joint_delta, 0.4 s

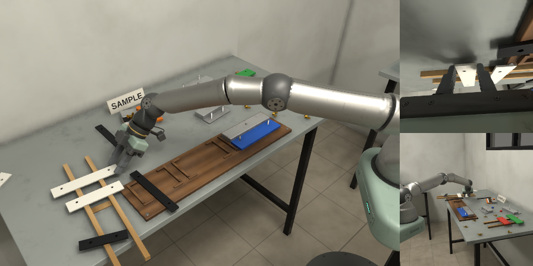R joints -1 76 -11 36 54 47 107, 872 70 28, 48 45 -75, -69 73 0, 37. Torso joints 535. Camera 481 813 768, 13 -78 -61, -99 -17 0

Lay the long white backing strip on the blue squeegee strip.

R496437485596539494449490
